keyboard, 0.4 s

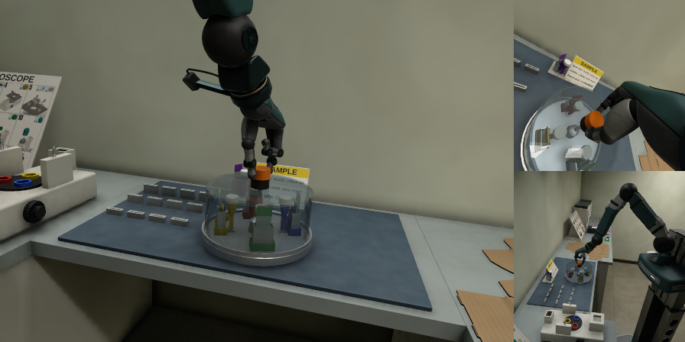R 19 166 636, 0 100 0, 62 0 78, 20, tips 14 23 124, 15 72 125, 6 44 70. Base. Camera 313, 2 26 97, 100 -7 0

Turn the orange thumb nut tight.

> x10 thumb -19 10 0 index 19 -8 0
